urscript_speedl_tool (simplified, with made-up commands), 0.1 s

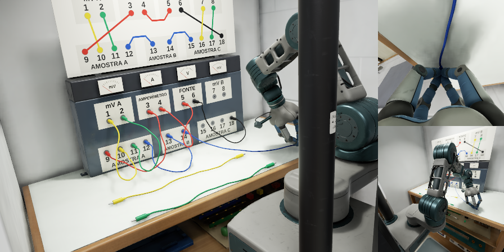R 358 405 1065, 46 89 4, 57 -33 75, 3, tips 0 -13 157, 12 0 157, 0 9 156, -9 0 155. Base. Camera 441, -3 28 96, 99 10 0

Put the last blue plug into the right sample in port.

speedl(in_tool([-0.007, 0.017, -0.086, -0.07, 0.11, -0.22]), a=5)
rq_move(255)
set_thumb([0.000, 0.010, 0.000])
set_index([0.000, 0.000, -0.010])
set_middle([0.000, -0.010, 0.000])
set_ring([0.001, 0.000, -0.010])
set_base([0.000, 0.000, 0.00])
